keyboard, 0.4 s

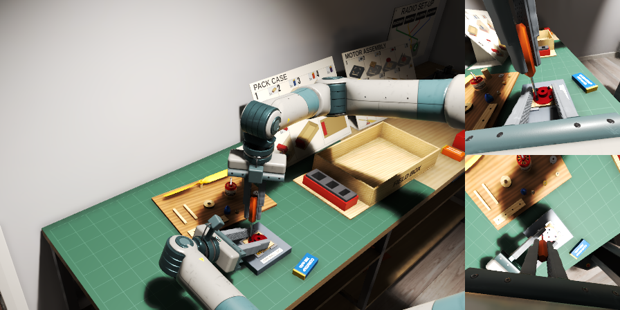R 82 706 808, 1 100 0, 99 -1 -13, 17. L 99 787 802, 70 37 61, 66 0 -75, 45. Base. Camera 835, 3 56 83, 100 -5 0

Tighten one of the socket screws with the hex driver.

R> r1 q43 x17
